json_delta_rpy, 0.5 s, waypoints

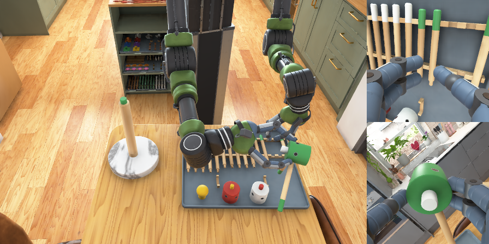R 720 -109 1213, 61 79 -6, 66 -54 -52, 42, tips 0 -29 145, 12 30 146, -12 29 146. L 535 5 1040, -16 -35 -93, 32 87 -38, 13, tips 0 15 146, 12 -14 146, -12 -14 147. Base. Camera 1083 -509 1762, -68 23 -69, 31 95 0

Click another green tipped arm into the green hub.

{"right": {"position": {"x": -1.3, "y": 0.4, "z": 0.4}, "rotation": {"roll": -15.6, "pitch": -18.9, "yaw": 4.7}, "grip": 0.21, "thumb": {"thumb_x": 0.0, "thumb_y": 29.2, "thumb_z": -10.6}, "index": {"index_x": 0.0, "index_y": -26.0, "index_z": -8.5}, "middle": {"middle_x": 0.0, "middle_y": -24.6, "middle_z": -8.1}}, "left": {"position": {"x": -18.1, "y": -9.8, "z": -29.0}, "rotation": {"roll": 8.0, "pitch": -4.7, "yaw": 1.9}, "thumb": {"thumb_x": 0.0, "thumb_y": 0.0, "thumb_z": -0.4}, "index": {"index_x": 0.0, "index_y": -0.3, "index_z": 0.1}, "middle": {"middle_x": 0.0, "middle_y": -0.3, "middle_z": -0.5}}, "base": {"forward": 0.0, "left": 0.2, "turn_left": 0.0}}
